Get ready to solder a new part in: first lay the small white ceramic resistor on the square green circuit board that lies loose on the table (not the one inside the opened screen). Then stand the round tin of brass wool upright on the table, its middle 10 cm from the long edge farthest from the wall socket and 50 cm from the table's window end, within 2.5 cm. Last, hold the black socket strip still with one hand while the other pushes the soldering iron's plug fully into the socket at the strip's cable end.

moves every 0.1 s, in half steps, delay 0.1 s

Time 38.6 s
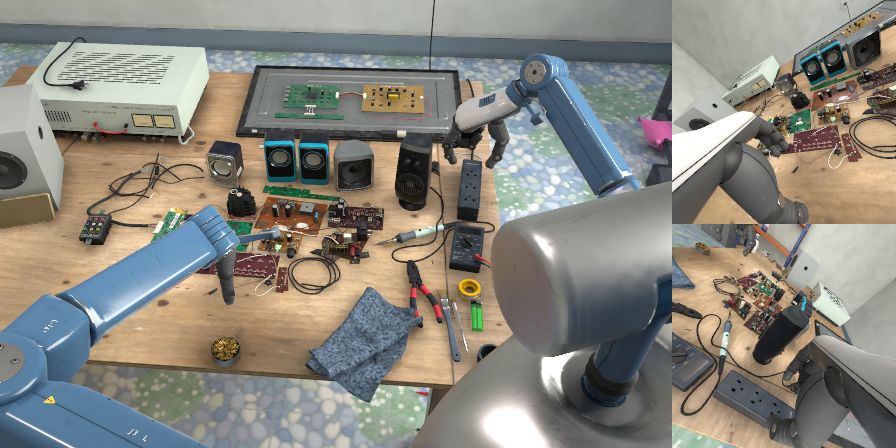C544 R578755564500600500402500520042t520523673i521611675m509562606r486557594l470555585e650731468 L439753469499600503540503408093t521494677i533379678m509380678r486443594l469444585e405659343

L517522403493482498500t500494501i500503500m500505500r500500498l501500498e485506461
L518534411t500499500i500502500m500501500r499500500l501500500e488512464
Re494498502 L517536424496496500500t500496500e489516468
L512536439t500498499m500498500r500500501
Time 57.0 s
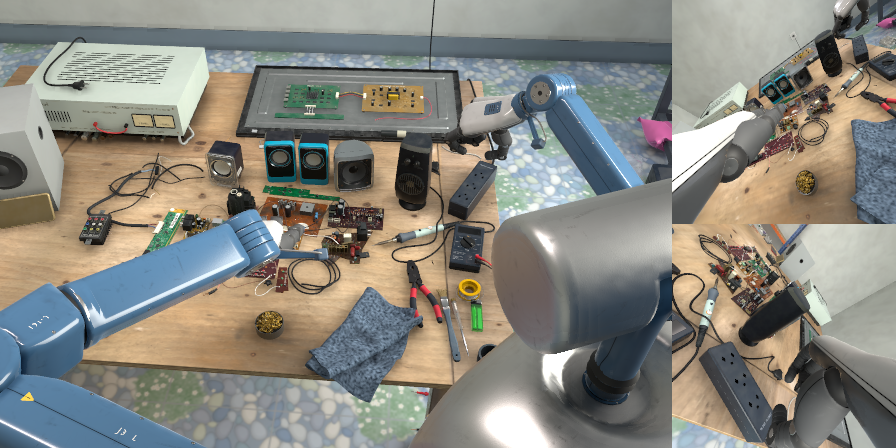C544 R582758575500596529402494521025t523534655i524597657m509562606r486557594l470555585e657735461 L467740453500600500509500400042t579352605i538297637m506282645r475294639l443325621e404645337

R469506530523470497500t501507498i501494498m500500498r500500498l500500499
R460516529525468497500t500501500i500499500m499500500r499500500l500501500
R450524531525470497500t500500499i500499500l500501500
R445528528525470497500t501504499i501494499m500500497r500500498l500501498
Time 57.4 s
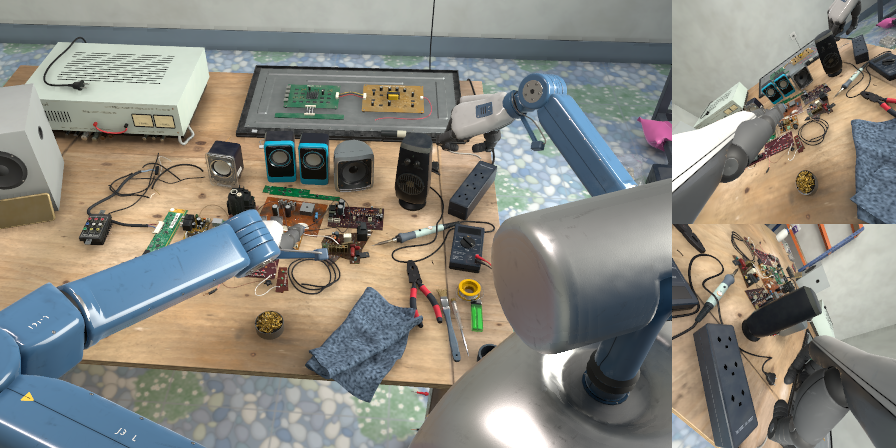C544 R575760582495590544400496498016t524540654i524593655m509562604r486557593l470555584e653734464 L467740453500600500509500400042t579352605i538297637m506282645r475294639l443325621e404645337

R448526525521474498500t500499500i500501500m500500501r500500501l500499500
R459522521516480498500t500500501m500500501r500500501
R476510510510488498500i499504501
R492502501
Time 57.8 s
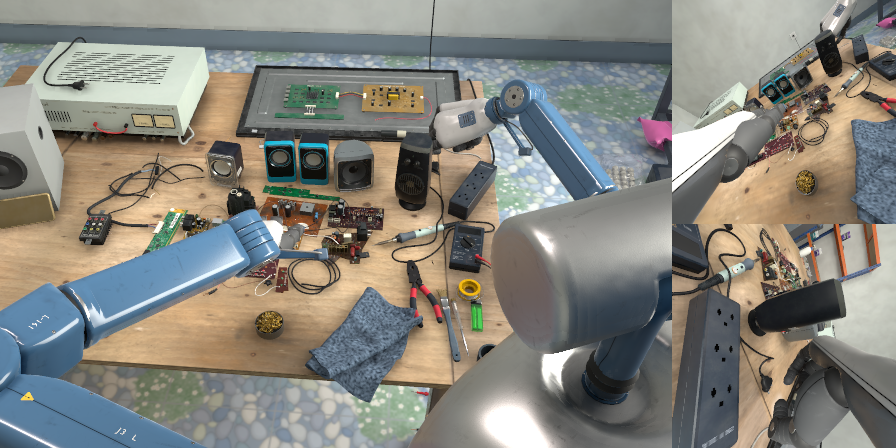C544 R565765588488583554402500479017t524539654i525593656m509562605r486557594l469555584e644735467 L467740453500600500509500400042t579352605i538297637m506282645r475294639l443325621e404645337

hold
R499496498
hold
R496504495
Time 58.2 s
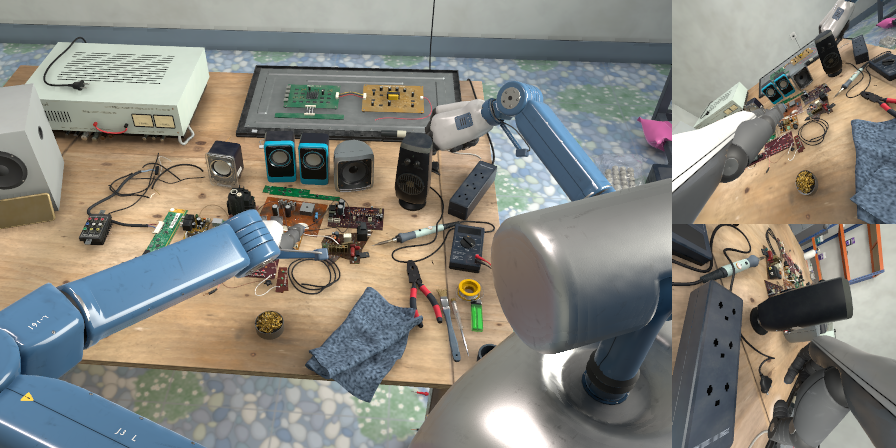C544 R564766589488582556403501477017t524539655i524594656m509562605r486557594l469555584e644735468 L467740453500600500509500400042t579352605i538297637m506282645r475294639l443325621e404645337

R490516491
R484530487501498502500
R481540486e478524489
R484544487500498500500
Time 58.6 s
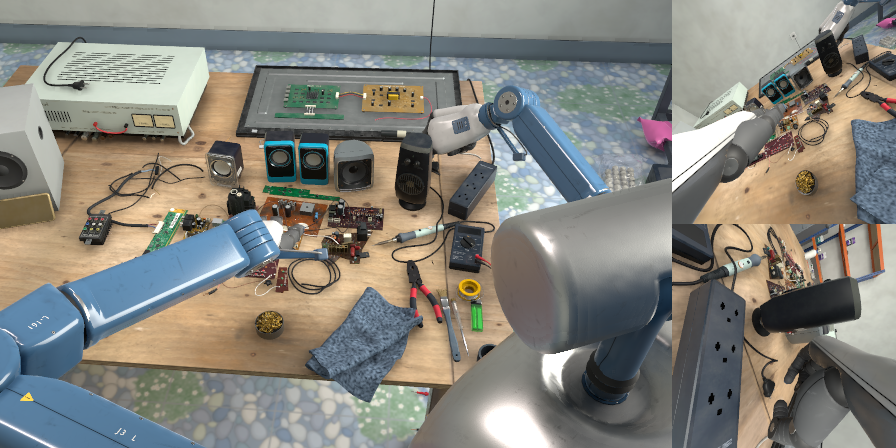C544 R562769588487582556403500477018t524539655i524594656m509562605r486557594l469555584e643736467 L467740453500600500509500400042t579352605i538297637m506282645r475294639l443325621e404645337

R490540491
R499532496
R501526497
R501516497
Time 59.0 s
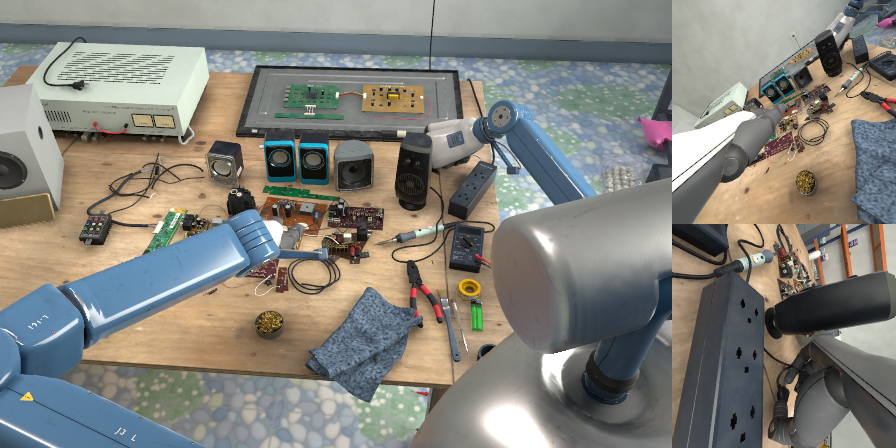C544 R559778586486582555403500476018t524539655i524594656m509562605r486557594l469555584e640740464 L467740453500600500509500400042t579352605i538297637m506282645r475294639l443325621e404645337

hold
hold
R499506498t501501501i500499501
R498504501t501503500i500499500r500500499
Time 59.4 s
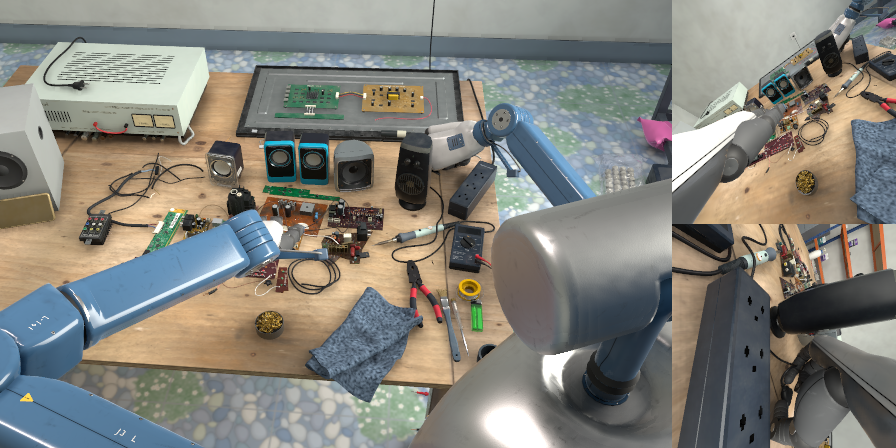C544 R559779586486582556403500476017t523539654i524594656m509562605r486557594l469555584e640741464 L467740453500600500509500400042t579352605i538297637m506282645r475294639l443325621e404645337

R497502508t501506499i500497499m500500497r500500497l501501498 L499498498
R496502512t502508498i501495498m500499495r500500496l501501496
R496502512i501495499r500500496
R497502510t501504499m500500495r500500496l501501496
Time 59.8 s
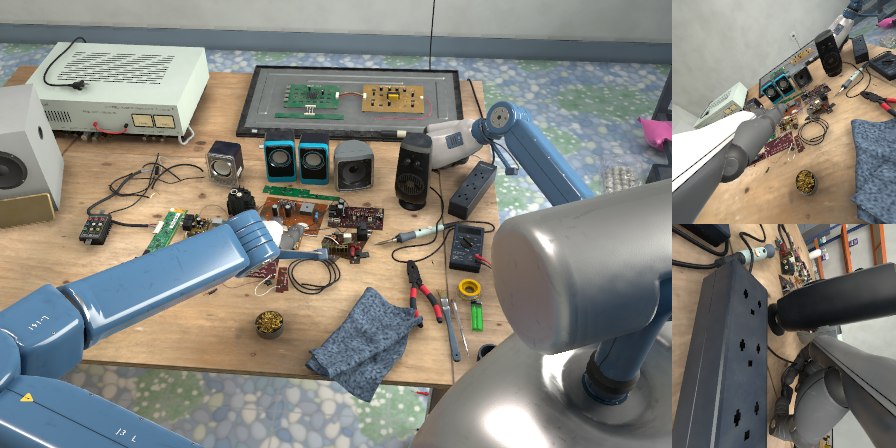C544 R559779588486582555403500476010t524545653i525591654m509561602r486557591l470556582e639740465 L467740453500600500509500400042t579352605i538297637m506282645r475294639l443325621e404645337

Rm500500495r500500496l501501496
Rr500501496
R500500500t500498501i500500501m501500496r500501496l500501497
Rt500502500i500498500m501500496r500501496l500501497
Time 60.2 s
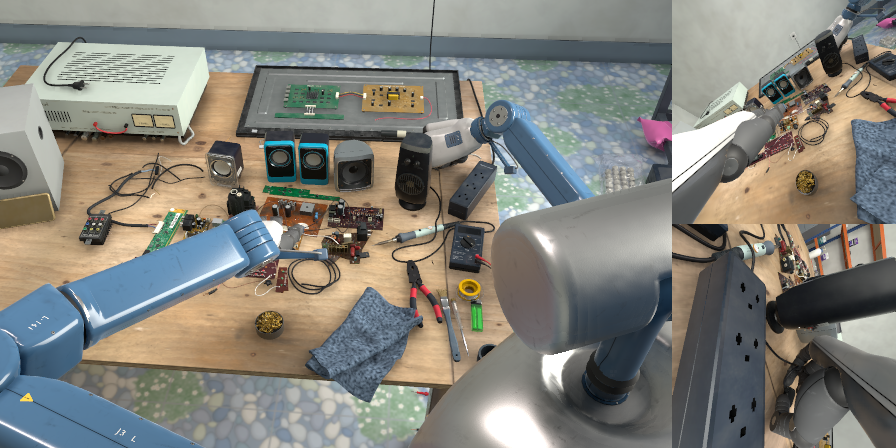C544 R559779589486582555403500476006t525548652i525589654m509561596r486558586l470557577e637739466 L467740453500600500509500400042t579352605i538297637m506282645r475294639l443325621e404645337

Rt500503500i500497500m500500496r500501496l500501497
Rt500504500i500497500m500501496r500501496l500501497
Ri500497500
Rt500503500i500497500m500502498r499502498l500501498
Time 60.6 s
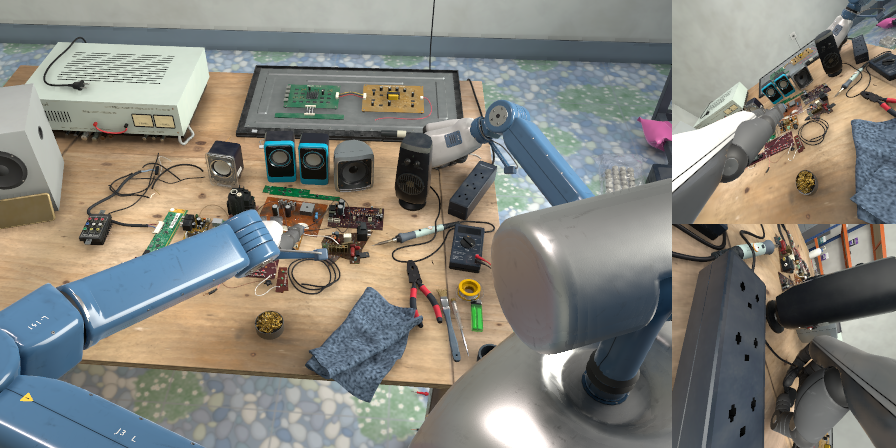C544 R559779589486582555403500476003t524550652i525586654m509562591r486559581l469558573e637739466 L467740453500600500509500400042t579352605i538297637m506282645r475294639l443325621e404645337

Rt500503500i500497500m500502498
Rt501503500r499502499
Rt501503500i500497501
Rt501503500r500501499
